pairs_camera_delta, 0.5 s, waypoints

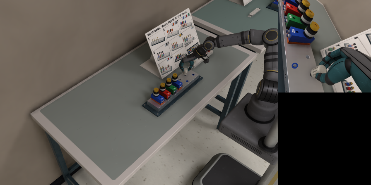R 280 -138 1660, 0 70 71, -99 -9 9, 18, tips 13 25 104, 20 56 105, 6 56 105. Base. Camera 1173, 0 -70 -71

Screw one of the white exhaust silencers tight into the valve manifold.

position x=+1 y=+7 z=+8 rotation rx=-3.4 ry=+0.0 rz=+0.0 grip=-15 thumb thumb_x=+2 thumb_y=+20 thumb_z=-7 index index_x=-2 index_y=-10 index_z=-3 middle middle_x=+0 middle_y=-10 middle_z=-4 | base forward=+0 left=+0 turn_left=+0.0
